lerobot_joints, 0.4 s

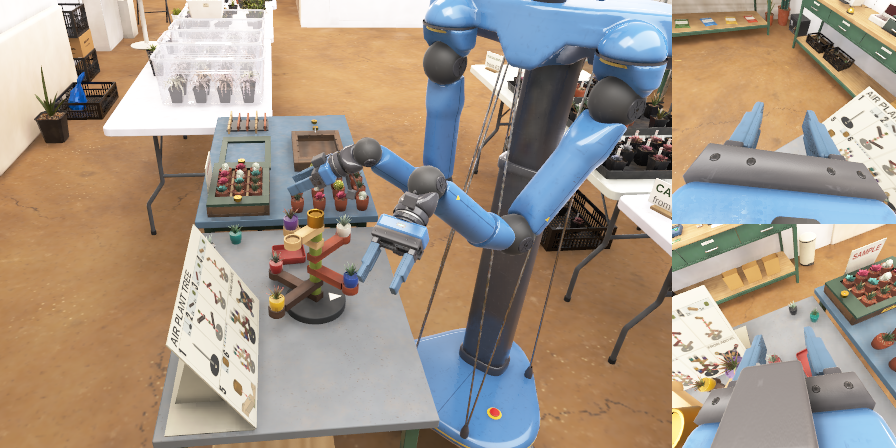R joints 14 -11 138 -37 -79 34, 418 -439 297, 46 -73 -51, -85 -53 0, 56. L joints -25 29 102 -30 -79 -154, 696 46 383, 85 14 -50, 17 -99 0, 56. Torso joints 705. Base. Camera 1343 476 989, -65 -54 -53, -65 76 2
{"right_j1.pos": 14.4, "right_j2.pos": -10.7, "right_j3.pos": 138.4, "right_j4.pos": -37.1, "right_j5.pos": -79.4, "right_j6.pos": 33.7, "right_grip.pos": 59, "left_j1.pos": -25.4, "left_j2.pos": 29.3, "left_j3.pos": 102.5, "left_j4.pos": -30.5, "left_j5.pos": -78.8, "left_j6.pos": -154.2, "left_grip.pos": 59, "t1.pos": 705.4, "forward.pos": 0.0, "left.pos": 0.0, "turn_left.pos": 0.0}

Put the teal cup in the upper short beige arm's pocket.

{"right_j1.pos": 35.5, "right_j2.pos": -10.7, "right_j3.pos": 128.9, "right_j4.pos": -13.8, "right_j5.pos": -61.1, "right_j6.pos": 14.4, "right_grip.pos": 59, "left_j1.pos": -25.5, "left_j2.pos": 29.3, "left_j3.pos": 102.4, "left_j4.pos": -30.5, "left_j5.pos": -78.8, "left_j6.pos": -154.2, "left_grip.pos": 59, "t1.pos": 705.3, "forward.pos": 0.0, "left.pos": 0.0, "turn_left.pos": 0.0}
